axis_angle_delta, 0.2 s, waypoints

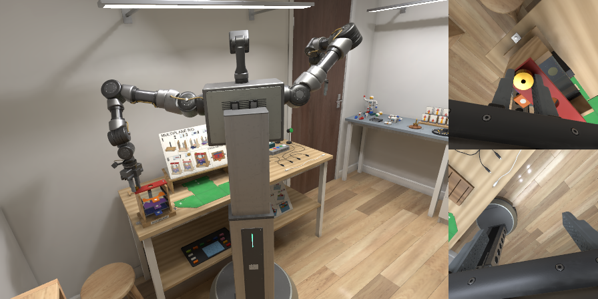R 426 -468 533, 0 0 -100, 0 -100 0, 110. L -15 576 209, 0 -1 -100, 93 -37 0, 27. Base. Camera -1141 64 840, 93 3 -37, 0 -100 -8

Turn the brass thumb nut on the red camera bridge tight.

right position: 0.0 0.0 0.0
left position: 0.0 0.0 0.0; rotation: 0.01 -0.01 -1.00 33.3; gripper: 2.1
base: 0.0 0.0 0.0
